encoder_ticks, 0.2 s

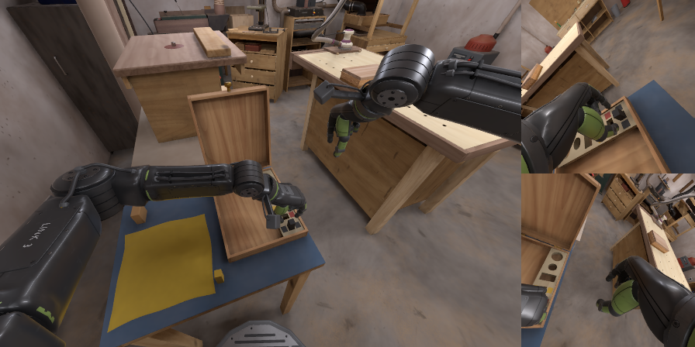R joints 111 52 -94 113 74 -79 63, 499 -197 277, 0 -1 -100, 100 1 0, 26, tips 15 17 125, 15 74 126, 6 44 74, -10 40 66, -22 39 59. L joints 77 20 -91 104 66 -49 16, 410 -93 83, 2 -4 -100, -30 95 -4, 21, tips 15 -22 125, 16 -71 125, 6 -44 71, -10 -41 62, -21 -39 57. Torso joints 428. Base. Camera 105 -4 574, 70 -1 -71, -2 -100 0
3311,2638,978,3336,2891,1147,2761,26,15,17,125,15,74,126,6,44,74,-10,40,66,-22,39,59,2923,2275,1009,3230,2794,1490,2233,21,15,-22,125,16,-71,125,6,-44,71,-10,-41,62,-21,-39,57,428,0,0,2048

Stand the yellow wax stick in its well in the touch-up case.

3323,2626,972,3374,2903,1158,2774,16,15,23,124,16,66,125,6,44,74,-10,40,65,-21,39,60,2950,2344,1029,3254,2853,1473,2200,21,15,-22,124,16,-72,125,6,-44,74,-10,-41,64,-21,-39,59,429,0,0,2048
